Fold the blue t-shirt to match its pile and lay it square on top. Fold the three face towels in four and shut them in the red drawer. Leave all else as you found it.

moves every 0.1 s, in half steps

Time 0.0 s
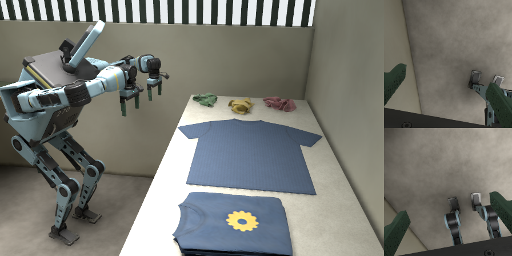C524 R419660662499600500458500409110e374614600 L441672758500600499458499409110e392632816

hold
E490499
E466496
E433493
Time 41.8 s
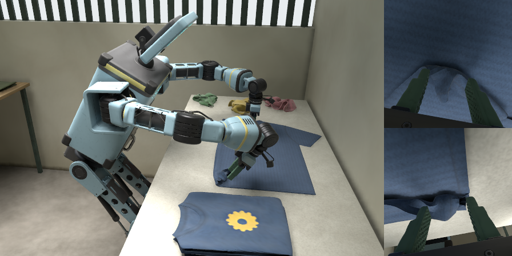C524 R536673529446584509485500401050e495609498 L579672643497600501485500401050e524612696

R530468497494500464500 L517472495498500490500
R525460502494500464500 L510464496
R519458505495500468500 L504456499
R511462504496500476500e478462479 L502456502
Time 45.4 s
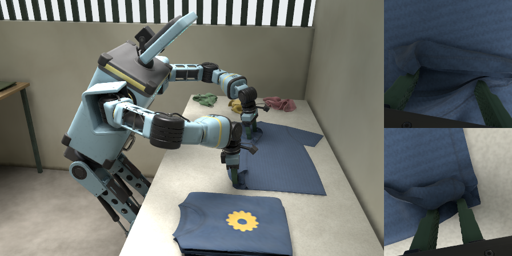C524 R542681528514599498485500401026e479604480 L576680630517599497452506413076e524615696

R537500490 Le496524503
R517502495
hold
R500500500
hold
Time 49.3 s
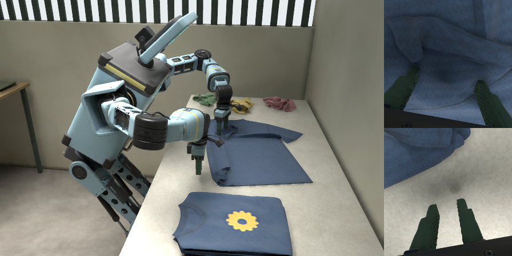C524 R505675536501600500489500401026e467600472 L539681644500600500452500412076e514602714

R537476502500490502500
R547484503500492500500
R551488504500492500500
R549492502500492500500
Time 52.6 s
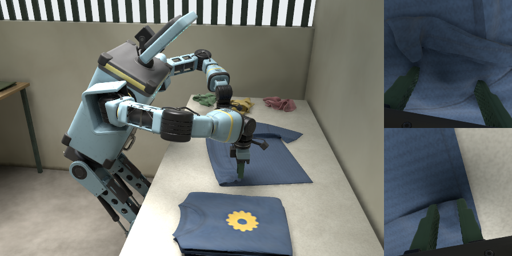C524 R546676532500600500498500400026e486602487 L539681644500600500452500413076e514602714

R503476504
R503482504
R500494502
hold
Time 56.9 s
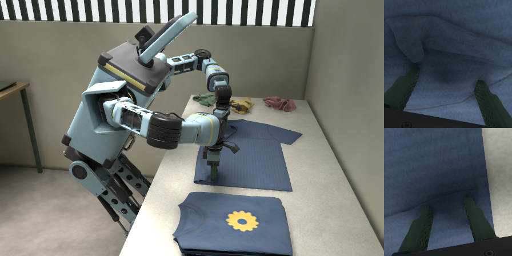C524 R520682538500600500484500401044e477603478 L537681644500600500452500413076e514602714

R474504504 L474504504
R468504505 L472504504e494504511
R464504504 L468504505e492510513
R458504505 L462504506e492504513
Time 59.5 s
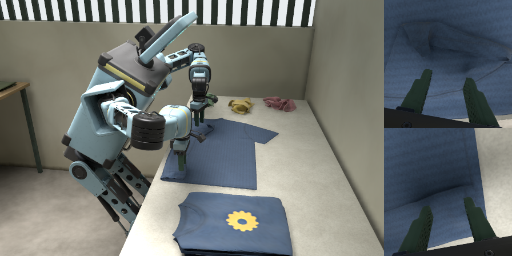C524 R489673543500600500483500401044e465600471 L509672649501600500450500413044e506595723

R521478495501500504500 L514456500500494502500e492484501
R533484493501500504500 L516454501500494500500e489488508
R541486491501498506500 L519452503500494500500
R556486485501498506500e512486510 L521452507500492500500
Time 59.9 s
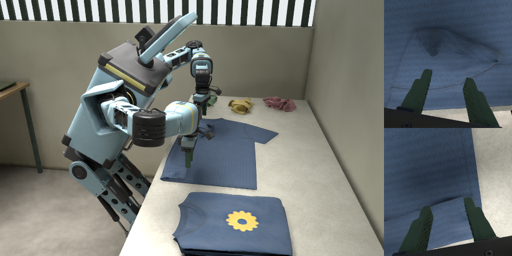C524 R497668541496600501484500401044e466598472 L513660649500600500454500411044e504591724

R570488479501500506500 L524452508500490500500
R581488477501500506500 L524454512500492500500
R593490473501500506500 L525458514500492500500
R600492470501500506500 L525466516500492500500
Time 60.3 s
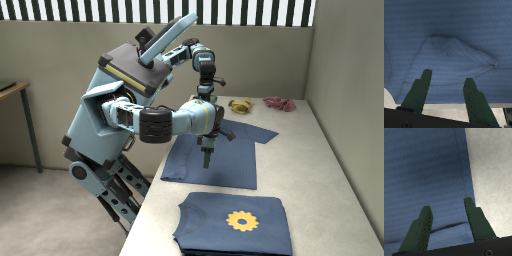C524 R515666535491600502484500401044e471596475 L518650652500600500460500408044e500588727

R602494467501498504500e539498528 L525472516502492500500
R600496470500498502500e542494534 L523480517502492500500
R597498470500500502500 L521486517500494500500
R587500472501500504500 L517490516500494500500
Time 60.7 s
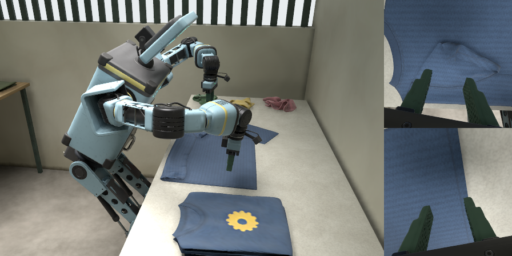C524 R537665529488599502484501401044e480596482 L523646655500600500465500406044e498587728

R579498475 L516492514
R571500478498500502500 L514496512500496500500
R564500480 L512500512
R539500488 L508500509500498500500
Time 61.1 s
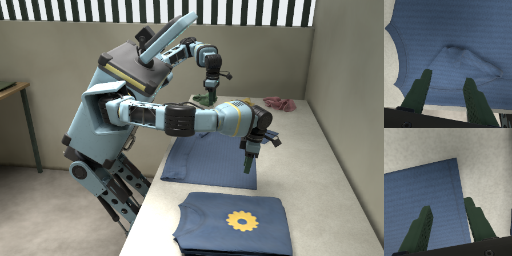C524 R550665525486599502485500401044e489599490 L526645657500600500467500406044e497587730

hold
R500502500
hold
hold
R500500500
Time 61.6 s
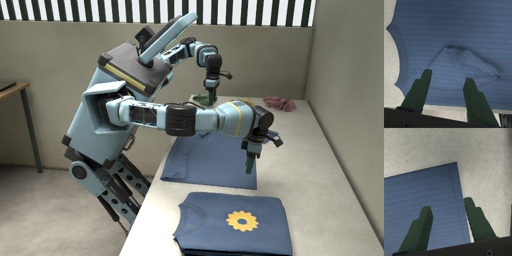C524 R552665524486599502485500401044e489599491 L526645658500600500468500405044e497587730

hold
L500500502
L503500506
L504498510502498500500
L504496514
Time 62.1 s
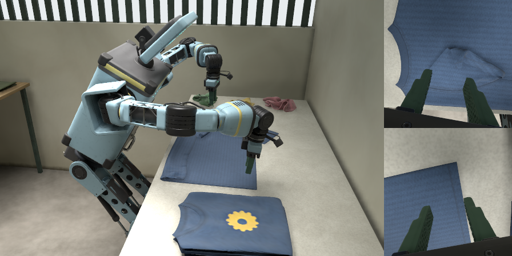C524 R552665524486599502485500401044e489599491 L526645659500600501468501405044e496587730

L507496519502498498500
L508496523504498497500e485496510
L508496527504498497500e483490509
L509494531504498497500e480494513
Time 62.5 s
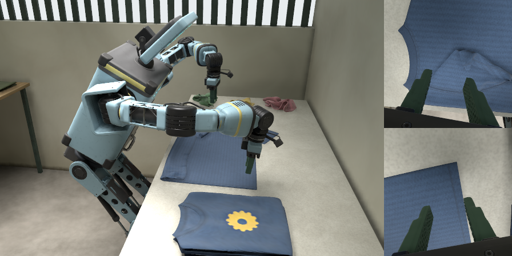C524 R552665524486599502485500401044e489599491 L528644664502600503469503405044e493587732

L510494535502496498500e478496514
L510494539502496500500e476494514
L511494541504496499500e476498516
L507494543504496497500e472500517
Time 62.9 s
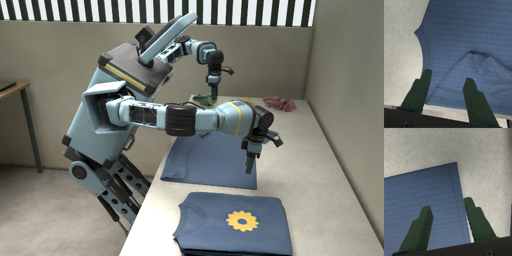C524 R552665524486599502485500401044e489599491 L530643672503600505472505404044e488586736

L508494547502496498500e469504519
L506494548502496500500e467504522
L504496550502496500500e467504520
L502498550500498500500e465508520
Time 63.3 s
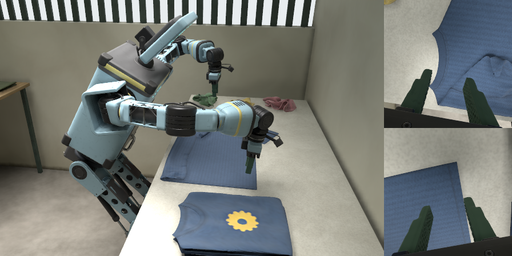C524 R552665524487599502485500401044e489599491 L532642682504600506475507403044e481587740

L500500549498498500500e465514520
L499504547498498500500e467518520
L499506547498498500500e470522517
L497508543496500503500e470524517
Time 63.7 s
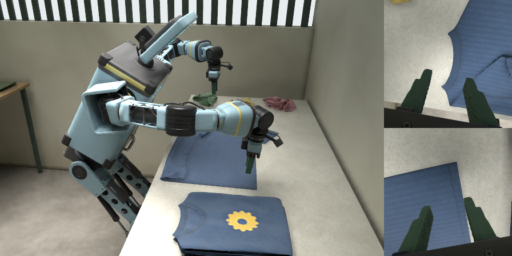C524 R552665524487599502485500401044e489599491 L532642693504600504476505403044e473591744

L494512539494500503500e470530517
L496516535492502503500e474532514
L497520531492504503500e480534511
L496522525492506503500e480538511
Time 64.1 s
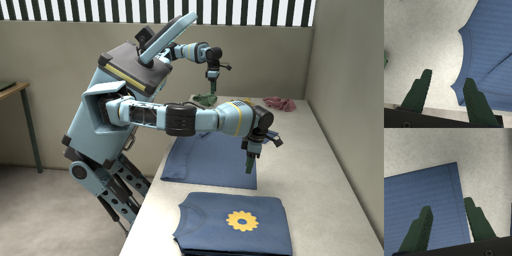C524 R552665524486599502485500401044e489599491 L531645701502600498475499403044e468598748

L497526517490510504500e485542508
L498528511488512504500e493548505
L499530504488512504500e496550503
L500530498489514506500
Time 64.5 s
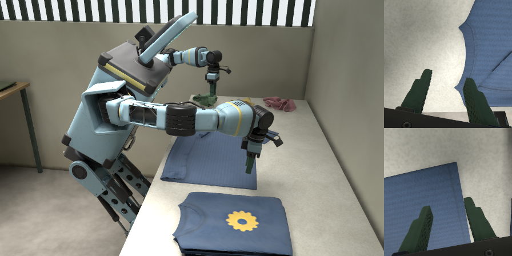C524 R552665524487599502485500401044e489599491 L530651704499599490467490406044e466609749

L500530490489516508500
L504528485489518508500
L504528477487520510500
L507524470487520510500
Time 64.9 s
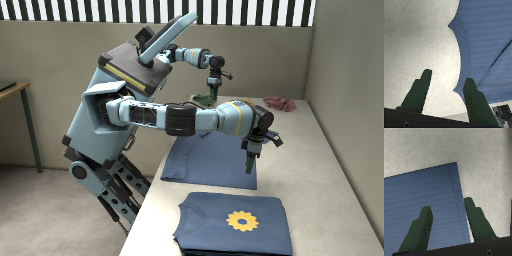C524 R552665524487599502485500401044e489599491 L531657701490598482456479413044e469597747

L510520464488520512500
L515518457488520512500
L520516450489518510500
L525512443493516507500
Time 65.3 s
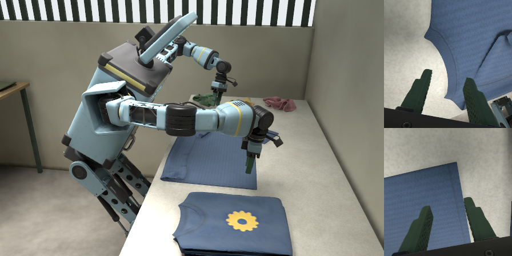C524 R552665524486599502485500401044e489599491 L534662691479595476446468422044e481586739

L531508438495514507500
L534504434497512505500
L538504431498508500500
L541504429502502498500
